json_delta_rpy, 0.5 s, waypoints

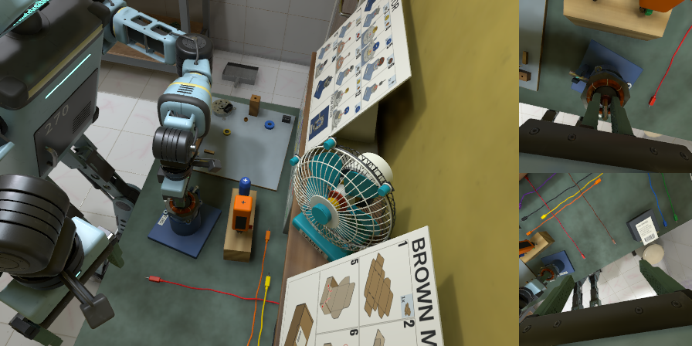R 499 -439 423, 0 0 -100, -16 -99 0, 110. L 460 -102 150, 0 0 -100, 19 -98 0, 18. Base. Camera 728 -528 943, -11 58 -81, 95 30 9

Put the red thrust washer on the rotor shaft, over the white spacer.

{"right": {"position": {"x": -0.1, "y": -0.2, "z": 0.2}}, "left": {"position": {"x": 0.2, "y": 0.0, "z": -1.3}, "grip": 0.26}}
